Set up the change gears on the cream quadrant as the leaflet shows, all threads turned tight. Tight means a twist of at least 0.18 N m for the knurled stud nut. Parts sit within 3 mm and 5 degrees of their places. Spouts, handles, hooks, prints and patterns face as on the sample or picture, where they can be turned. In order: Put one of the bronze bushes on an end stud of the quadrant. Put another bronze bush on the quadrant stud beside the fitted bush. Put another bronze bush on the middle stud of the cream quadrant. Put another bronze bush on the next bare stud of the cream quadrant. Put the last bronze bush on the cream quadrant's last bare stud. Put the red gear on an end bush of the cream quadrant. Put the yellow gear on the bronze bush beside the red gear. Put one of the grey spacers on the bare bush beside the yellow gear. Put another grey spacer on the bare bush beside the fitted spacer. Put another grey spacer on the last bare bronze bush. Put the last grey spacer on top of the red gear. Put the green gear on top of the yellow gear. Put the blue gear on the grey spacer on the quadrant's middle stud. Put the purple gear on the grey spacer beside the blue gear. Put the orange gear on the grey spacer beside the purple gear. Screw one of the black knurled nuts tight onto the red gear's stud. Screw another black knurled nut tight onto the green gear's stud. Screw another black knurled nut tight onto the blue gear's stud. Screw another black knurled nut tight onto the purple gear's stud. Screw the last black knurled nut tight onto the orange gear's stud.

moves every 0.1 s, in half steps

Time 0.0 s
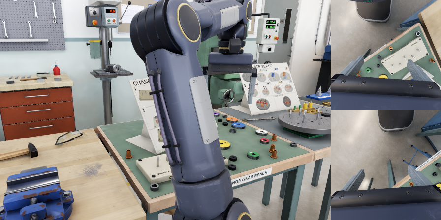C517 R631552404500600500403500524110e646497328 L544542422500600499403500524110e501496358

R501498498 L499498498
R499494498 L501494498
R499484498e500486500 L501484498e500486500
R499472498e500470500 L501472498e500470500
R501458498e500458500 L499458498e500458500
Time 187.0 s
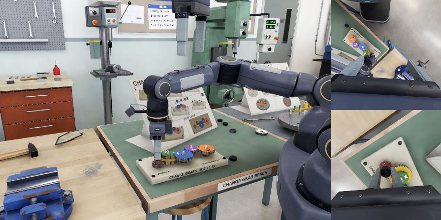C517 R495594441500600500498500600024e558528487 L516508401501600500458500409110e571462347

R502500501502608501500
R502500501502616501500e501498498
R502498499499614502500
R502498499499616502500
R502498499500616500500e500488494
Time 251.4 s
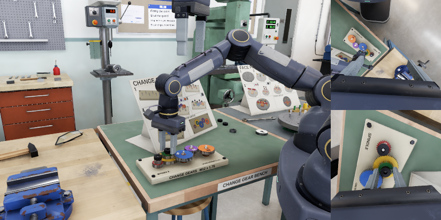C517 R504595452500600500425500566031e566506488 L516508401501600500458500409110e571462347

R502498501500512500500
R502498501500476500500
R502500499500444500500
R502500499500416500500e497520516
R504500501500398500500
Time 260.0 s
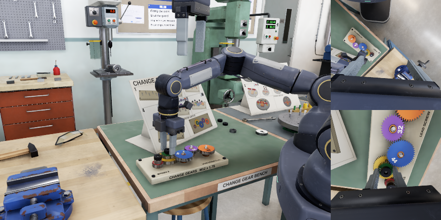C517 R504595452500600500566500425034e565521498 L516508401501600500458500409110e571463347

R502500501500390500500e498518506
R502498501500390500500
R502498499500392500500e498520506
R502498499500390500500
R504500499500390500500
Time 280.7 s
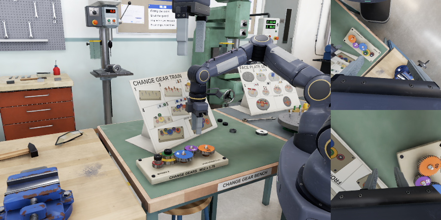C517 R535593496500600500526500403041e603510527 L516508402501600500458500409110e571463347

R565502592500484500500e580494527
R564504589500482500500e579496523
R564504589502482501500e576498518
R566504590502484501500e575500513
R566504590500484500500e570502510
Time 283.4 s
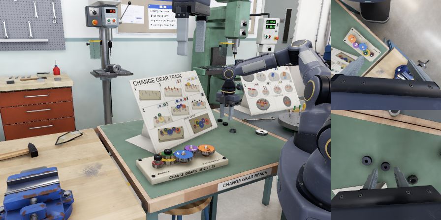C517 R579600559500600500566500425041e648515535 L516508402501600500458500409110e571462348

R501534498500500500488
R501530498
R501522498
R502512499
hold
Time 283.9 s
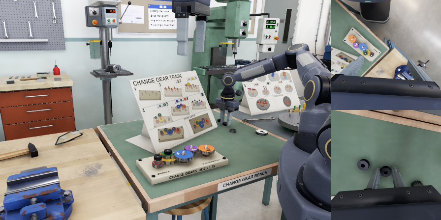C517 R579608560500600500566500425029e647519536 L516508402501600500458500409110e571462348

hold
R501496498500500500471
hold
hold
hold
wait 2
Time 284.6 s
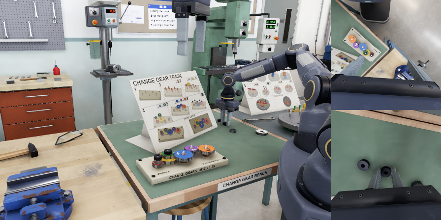C517 R579608560500600500566500425025e647519536 L516508402501600500458500409110e571462348

R499476496500494500500e503492497
R496454491500488500500e504482493
R487440471500478500500e498472491
R473440449500468500500e490468491
R460454424500462500500e479474494
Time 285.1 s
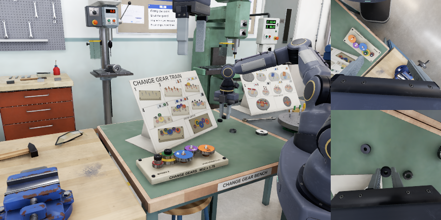C517 R575597552500600500579500439025e647514534 L517508402501600500458500409110e571463348

R451474409500460500500e469488499
R447484403500460500500e460492501
R446490399500460500500e451498503
R447490402500462500500e447502503
R447490402500462500500e441506504
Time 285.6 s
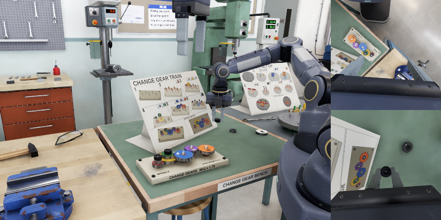C517 R561593527500600500596500470025e637512534 L516508402501600500458500409110e571463348

R447490402500462500500e435506500
R446492399500460500500e428510498
R446492399500460500500e423512494
R447490403499462502500e422512490
R445490401498460501500e415512484
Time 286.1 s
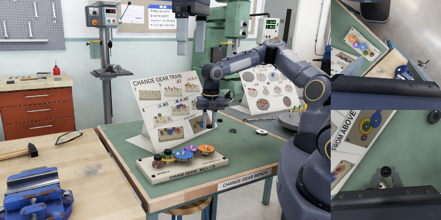C517 R546591502500600500600500506025e618514533 L516508402501600500458500409110e571463348

R445490401498460499500e412514479
R449492404500462500500e412514473
R449492402499462502500e412516466
R447490402499462502500e412514460
R447490403500462500500e410516451
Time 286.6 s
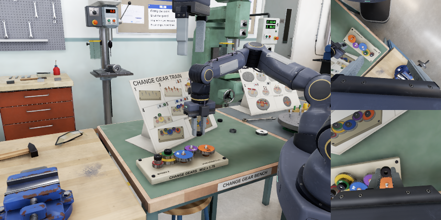C517 R532589476500600500591500541025e594517525 L516508402501600500458500409110e571463347

R447492402500462500500e414516446
R449492404499462502500e419516441
R451496411499462502500e428514440
R458504421499462502500e438518442
R472512446500462500500e457522461
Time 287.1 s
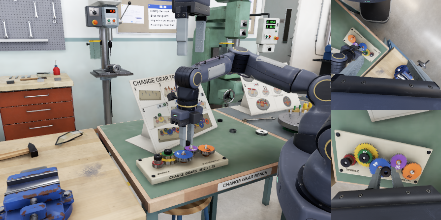C517 R520589455500600500574500567025e574521510 L516508401501600500458500409110e571463347

R484516468500466500500
R495512488499480502500
hold
hold
hold
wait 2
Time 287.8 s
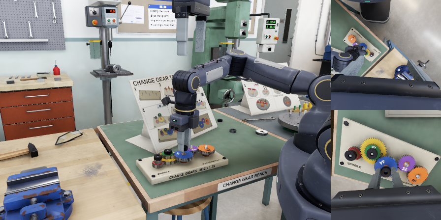C517 R517592450500600500562500578025e571524507 L516508401501600500458500409110e571463347

R502498501
R503498503
hold
hold
hold
R501502498
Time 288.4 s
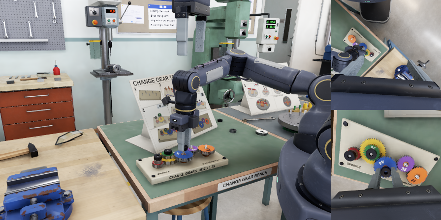C517 R518592451500600500562500578025e571524507 L516508401501600500458500409110e571463347

R501506498
R500508500
R502508501
R502510501
R502510499
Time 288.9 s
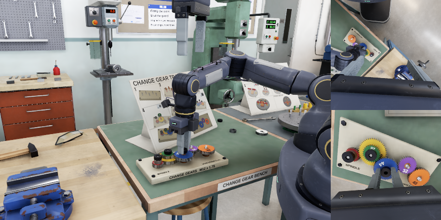C517 R517594451500600500562500578025e571525507 L516508401501600500458500409110e571463347

hold
hold
hold
R502502501500526500500
R502500501500558500500e499498498
R502500501500586500500
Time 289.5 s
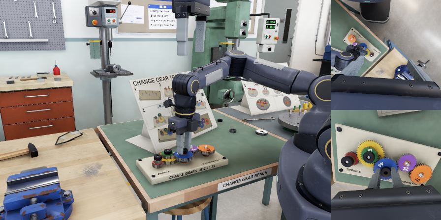C517 R517594451500600500576500565025e571524507 L516508401501600500458500409110e571463347

R502500501500604500500e499490496
R502498501500610500500
R502498501500612500500e501486496
R502498501500614500500
R502498501500612500500e500486494
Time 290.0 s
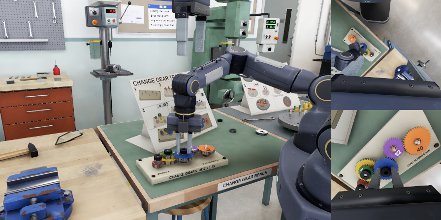C517 R517594451500600500596500473025e571520506 L516508401501600500458500409110e571462347

R502498501500614500500
R502498501500614500500e500482492
R502498501502614501500
R502498501500612500500e501480490
R502498501500616500500e501482490
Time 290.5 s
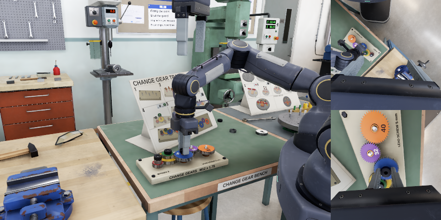C517 R517594451500600500526500404025e571515504 L516508401501600500458500409110e571462347

R502498501500614500500
R502498501500612500500e499480487
R502498501500612500500
R502498501500616500500e499482487
R502498501502612501500
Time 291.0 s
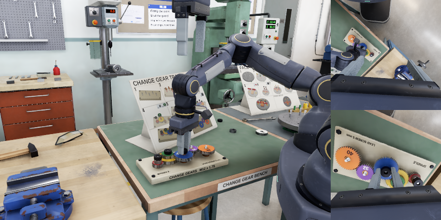C517 R517595451500600500430500428025e572509501 L516508401501600500458500409110e571462347

R502498501500612500500e501480484
R502498501500614500500
R502498501500612500500e501478482
R502498501502612501510
R502498501502596501506e499482483
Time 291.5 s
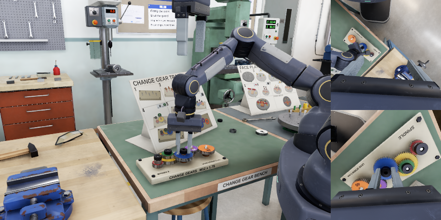C517 R517595451500600500402500521025e572503496 L516508401501600500458500409110e571463348

R502498501500576500509
R502498501500542500500
hold
hold
R502498499500496500500
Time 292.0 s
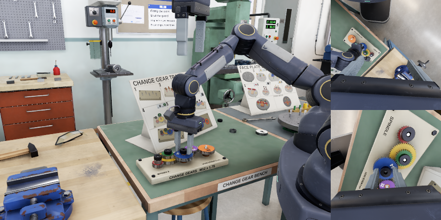C517 R517595451500600500416500554034e572501494 L516508401501600500458500409110e571462347

R502498499500472500500
R502498501500444500500e499516512
R502500501500418500500
R502500501500400500500e496526520
R502498499500392500500
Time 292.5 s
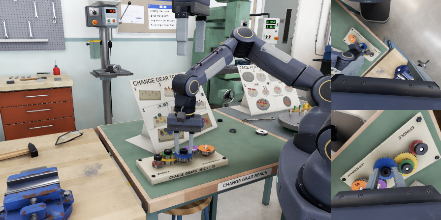C517 R517594451500600500400500501034e572504497 L516508401501600500458500409110e571463347

R504500501500390500500e498526520
R502500501500390500500
R502498501500386500500e497526516
R502498499500386500500
R502500501500388500500e496528513
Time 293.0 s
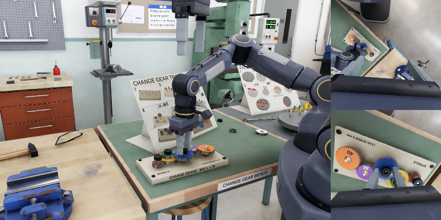C517 R517594451500600500446500416034e572510501 L516508401501600500458500409110e571463347

R502500501500388500500
R502500501501388498500e497526512
R502498499500390500500
R502498499500390500500e497524510
R502498501500388500500
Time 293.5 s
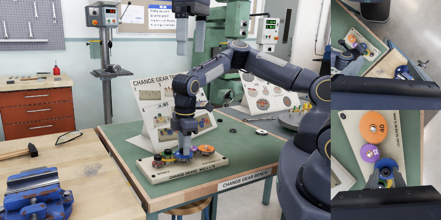C517 R517595451500600500543500410034e571516504 L516508401501600500458500409110e571463347

R502498501500388500500
R502500499500388500500e498522508
R502500499500386500500
R502500501500386500500e496522505
R502498501500386500500
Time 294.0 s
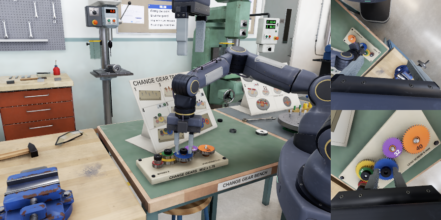C517 R517595451500600500599500488034e571521506 L516508401501600500458500409110e571463347

R502498501500386500500e498520506
R502498501500390500500
R502500499500390500500e497518503
R501498498500390500500
R502498501500386500500e499516504
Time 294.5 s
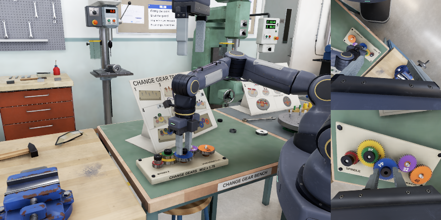C517 R517595451500600500562500578034e570525507 L516508401501600500458500409110e571462347

R502498501500388500500
R502500499500388500500e501514504
R502500499500390500466
R502500501498406499500e498516501
R502498501498428499500
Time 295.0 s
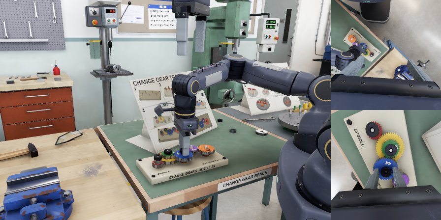C517 R517595451500600500471500596034e570529508 L516508401501600500458500409110e571463347

R502498501500458500500
hold
hold
hold
hold
hold
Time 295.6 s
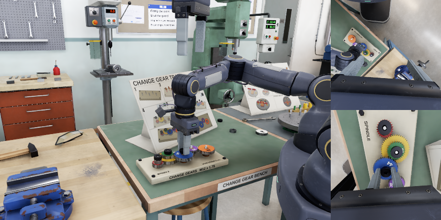C517 R517595451500600500454500589025e570529508 L516508401501600500458500409110e571463347

R502498501499528502500
R502498501499558502500e500498500
R502498501500584500500
R502498501500600500500e497494495
R502498501502608501500
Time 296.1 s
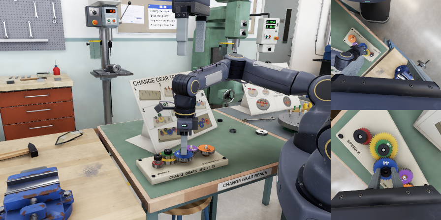C517 R517595451500600500517500599025e570528508 L516508401501600500458500409110e571462347

R502498501502612501500e499490496
R502498501500612500500
R502498501500614500500e499488496
R502498501502612501500
R502498501502612501500e498488493
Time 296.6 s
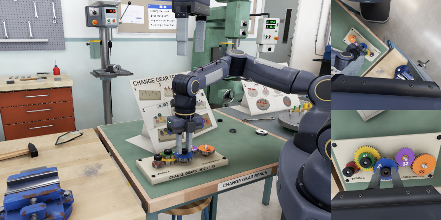C517 R517595451500600500593500537025e571524507 L516508401501600500458500409110e571462347

R502498501500612500500
R502498501500610500500
R502498501500612500500e498484491
R502498501500612500500
R502498501500614500500e498486491
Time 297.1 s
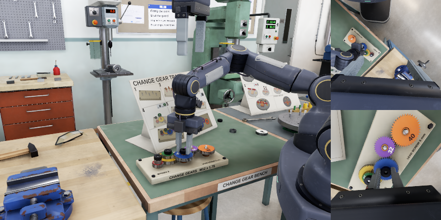C517 R517595451500600500581500441025e571520506 L516508401501600500458500409110e571463347

R502498501500610500500
R502498501500614500500e498484491
R502498501500612500500
R502498501500610500500e501480490
R502498501500614500500
